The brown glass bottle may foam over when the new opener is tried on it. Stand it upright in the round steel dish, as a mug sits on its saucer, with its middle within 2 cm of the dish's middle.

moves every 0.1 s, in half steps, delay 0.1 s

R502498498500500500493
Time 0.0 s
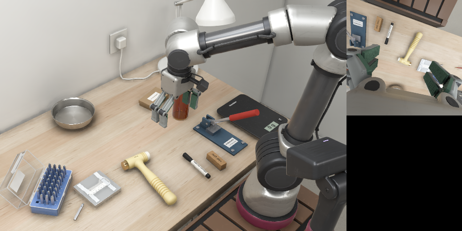C539 R519704509499600500430500428112

R503496508
R506494527502502500490
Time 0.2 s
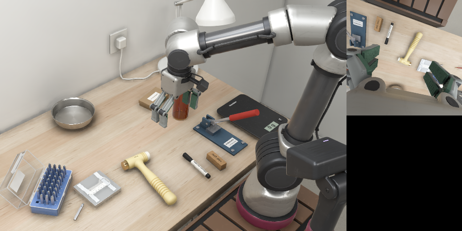C539 R519704510499600500430499428112

R510492553504506502500
R514490579506512502488
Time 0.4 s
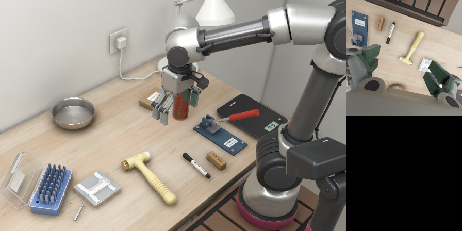C539 R520704515499600501429500429101

R518486598508514505500
R519486608510518505496
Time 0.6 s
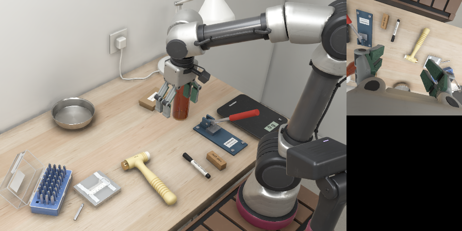C539 R521703525497600502426500433098

R519484612510520505500
R519484614512522505497
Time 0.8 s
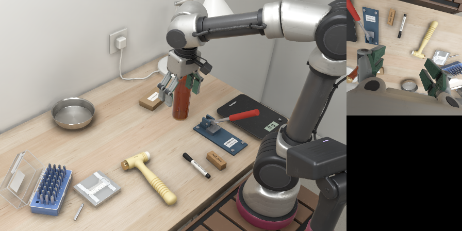C539 R522702534496600504422500437094

R519486614512522505500
R519486612514522505490
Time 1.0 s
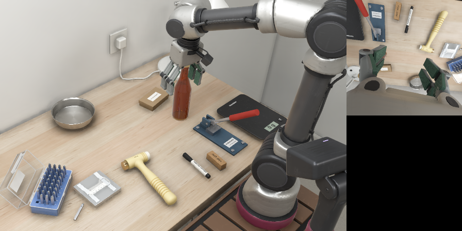C539 R525700548494600508417500445091

R519486614514520505500
R519484612512520505500
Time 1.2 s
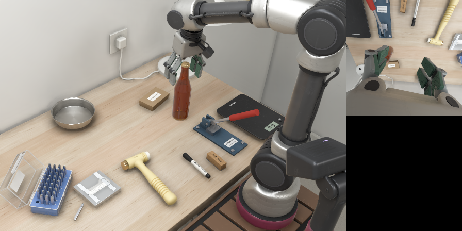C539 R526699560493599512413500451081

R517484608510518503500
R516486600510514503500
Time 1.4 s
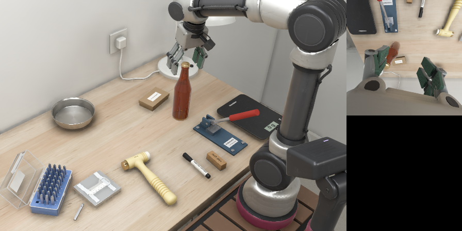C539 R528698571492599515410500457081

R514488581508510503500
R511490557506508500500
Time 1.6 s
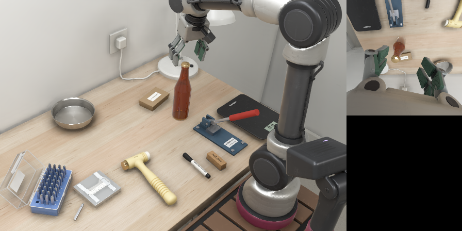C539 R529697580492598517408499460081

R505492533
hold
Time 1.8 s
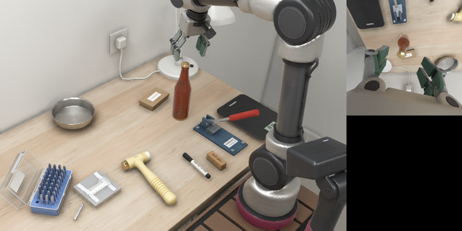C539 R530696585492598518408500462081

hold
R500498498502500500500
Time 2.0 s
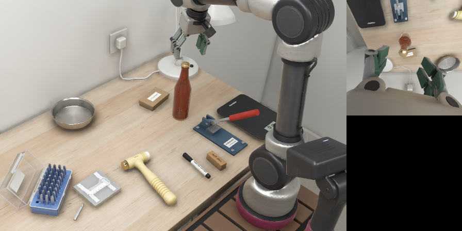C539 R530696585492598519408500462081

hold
hold
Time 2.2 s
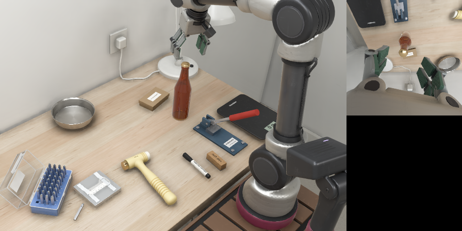C539 R530696585492598519408500462081

R502508498
R502526500
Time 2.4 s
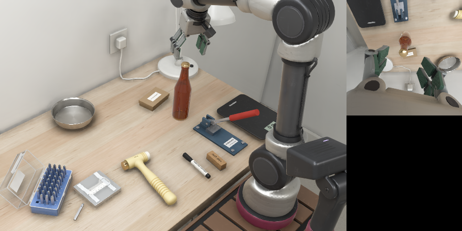C539 R530697585492598519408500462081

R502552506
R499576510
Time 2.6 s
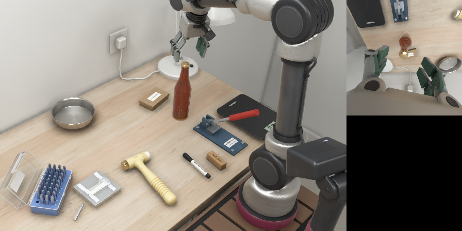C539 R530702586492598519408500462081

R497584512502500502500
R497578512502500502483
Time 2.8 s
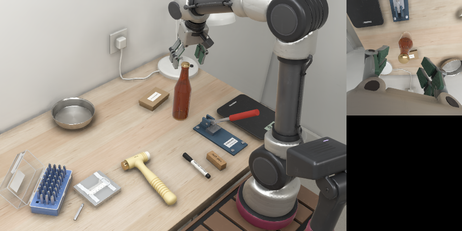C539 R530711587492598519408500462081

R497560510
R498544506
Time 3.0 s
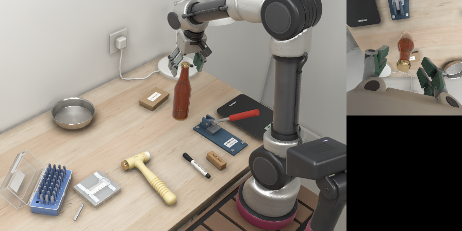C539 R529718589492598519408500462081

R498522502
hold
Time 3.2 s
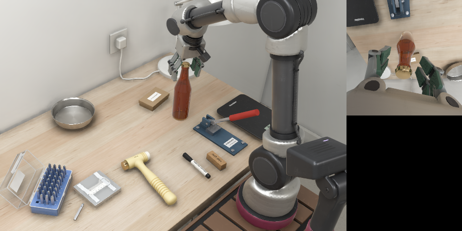C539 R529722589492598520408500462064

R500498498
R500498498500500500460
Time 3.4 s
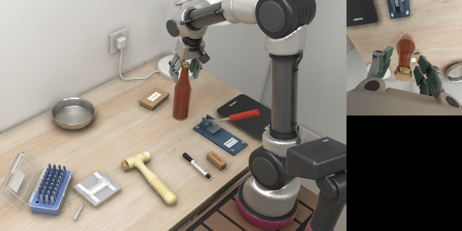C539 R529722589492598520408500462064

R500498498500500500460
R502496498500500500460
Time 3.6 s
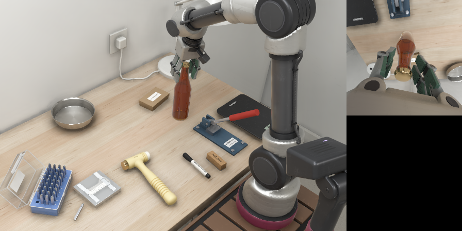C539 R529722590492598520408500462032

R502496496500500500468
R500492498
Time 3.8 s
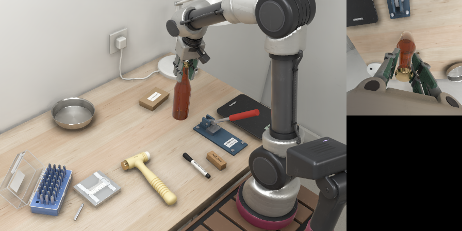C539 R529722589492598519408500462032

R500480498
R500462498
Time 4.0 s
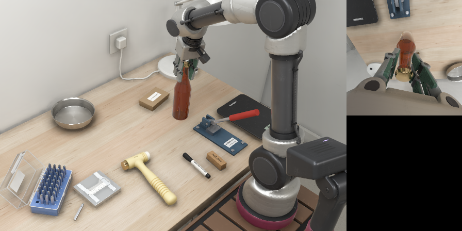C539 R529721590492598519408500462032

R502438496
R500424498
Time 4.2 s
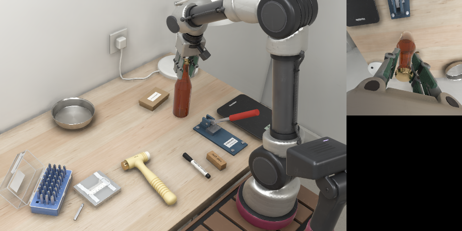C539 R529715589492598519408500462032

R500432498
R500450498
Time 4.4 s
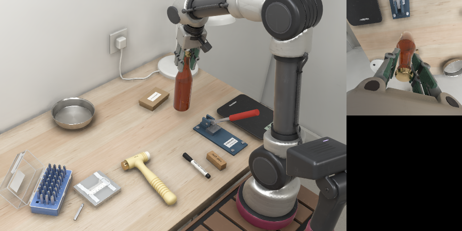C539 R529710589492598519408500462032

R500472498
hold
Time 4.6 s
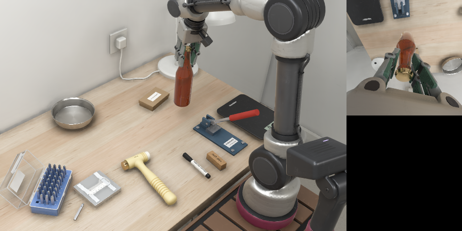C539 R529705589492598519408500462032

hold
hold
hold
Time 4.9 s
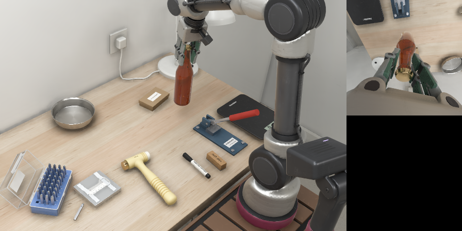C539 R529705589492598519408500462032

hold
R502494496
hold
R502494496
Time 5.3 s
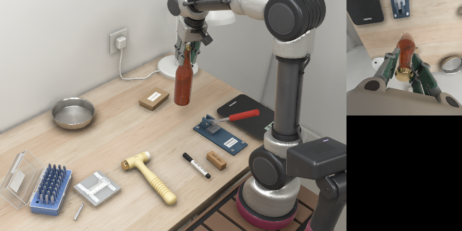C539 R529705589492598519408500462032

R500494496
hold
R496496496
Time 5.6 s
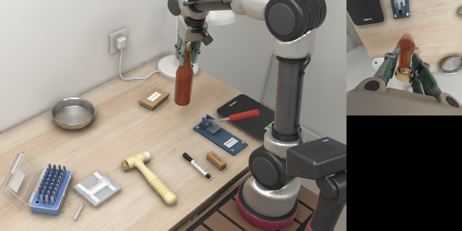C539 R529705589492598519408500462032

R482496495500498500500
R460496493500496500500
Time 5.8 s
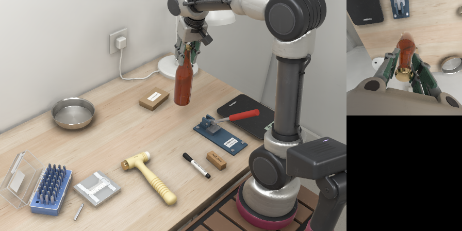C539 R529705589492598519408500462032

R431496490500490500500
R409496487500486500500
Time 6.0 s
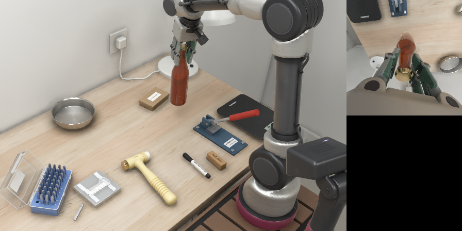C539 R522705588492598519409500459032

R395496484500484502500
R391496483500482502500
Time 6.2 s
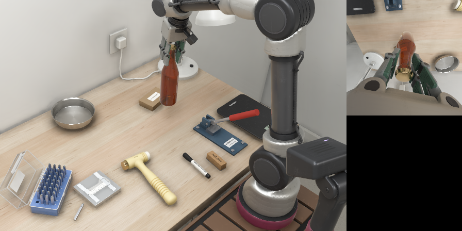C539 R511705587491598519411500454032

R389496483500478502500
R387496483500476502500
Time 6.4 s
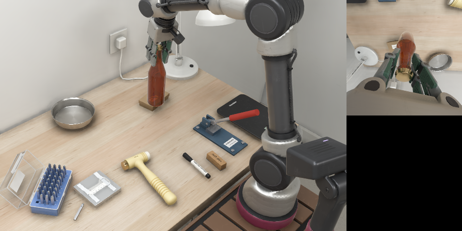C539 R502705585490598518414500449032

R387496483500476502500
R387496483500476502500
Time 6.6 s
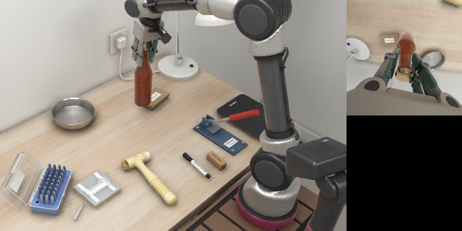C539 R491705584488598517418500442032

R387496483500476502500
R387496483500474502500
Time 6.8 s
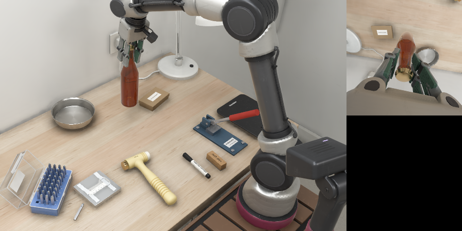C539 R476705581487598515425500434032

R387496485502476502500
R387496485502478502500
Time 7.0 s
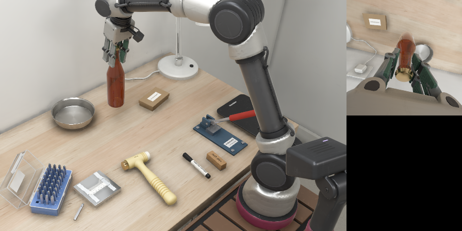C539 R465705580485598514431500428032

R387496485500480502500
R389500485500482502500
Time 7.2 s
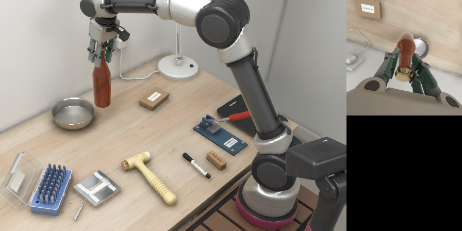C539 R453705578484598513436500423032

R399504486500486502500
R411506487500490502500
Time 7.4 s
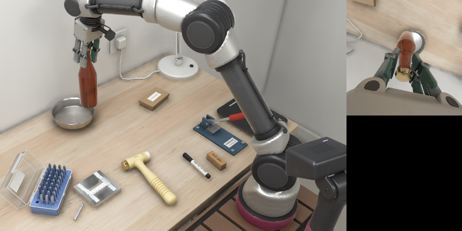C539 R442706577484598512440500420032

R437510491500494502500
R462512495
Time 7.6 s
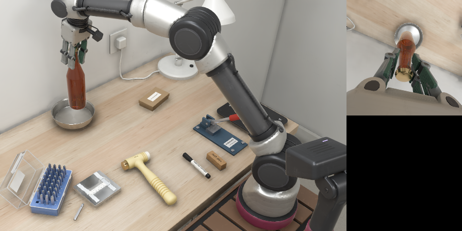C539 R436707576483598512442500419032

R486506499
hold
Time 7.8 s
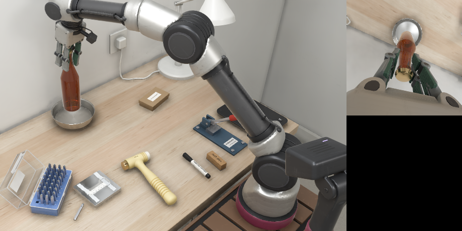C539 R433709575483598512442500418032

hold
hold
R502496498
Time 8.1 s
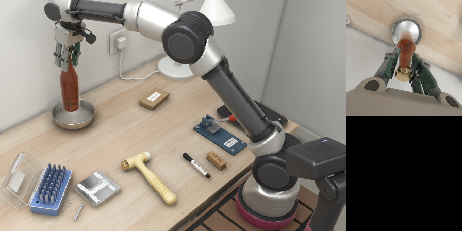C539 R433709575483598512442500418032

hold
R502500498
R504504498
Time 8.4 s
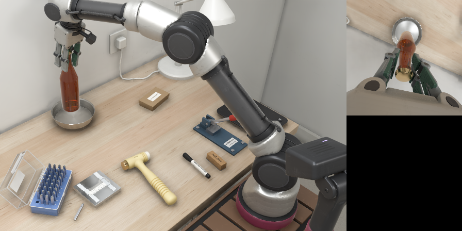C539 R433709575483598512442500418032

R504508498
R506508498
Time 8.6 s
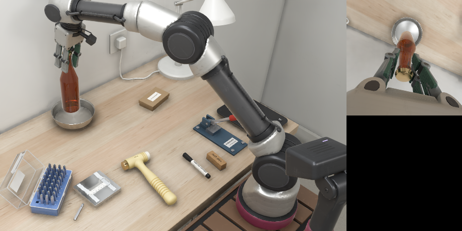C539 R433710575482598512442500418032

R506508498
R504506498
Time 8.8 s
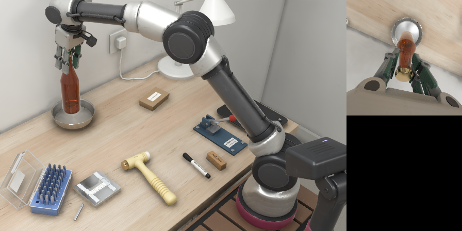C539 R433711575483598512442500418032

R504506496
R504508496
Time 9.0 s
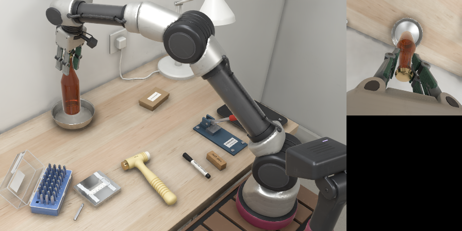C539 R434712575483598512442500418032

R504508498
R502508498
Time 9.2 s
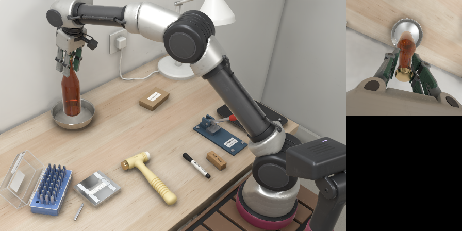C539 R434714575483598512442500418032

R504508498
R504506498
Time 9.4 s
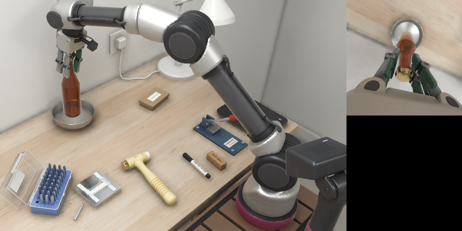C539 R434715575483598512442500418032

R504506498
R502506498
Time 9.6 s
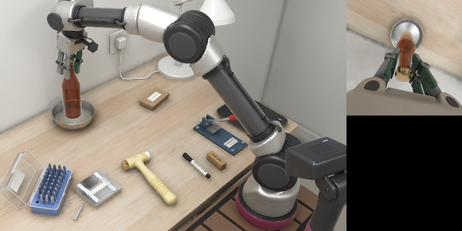C539 R434716575483598512442500418032

R500506498
R502504498
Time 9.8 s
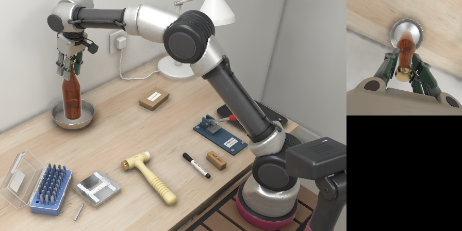C539 R434717575483598512442500418032

R502504498
R502504500
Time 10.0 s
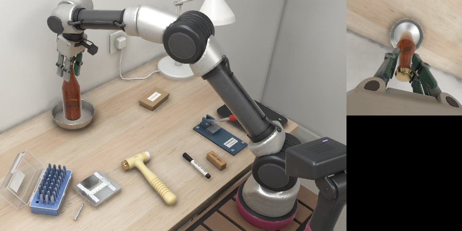C539 R434718575482598512442500418032

R502504500
R502504498
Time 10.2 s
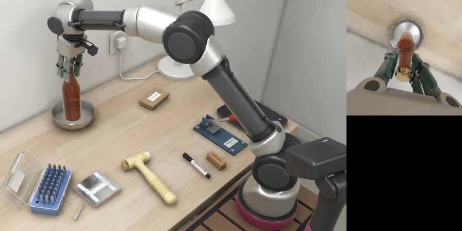C539 R434719575482598512442499418032

R502496498
hold
